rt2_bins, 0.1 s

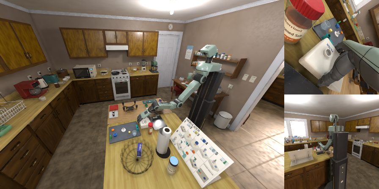R 802 34 966, -3 -31 -95, 100 7 -6, 115, tips 30 -15 146, 26 133 143, 5 129 150, -16 127 145. Base. Camera 1090 860 1822, -26 -83 -49, -96 29 1

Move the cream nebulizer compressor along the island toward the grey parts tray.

0 128 128 126 128 128 128 8 128 128 128 128 128 128 128 128 128 128 128 128 128 128 128
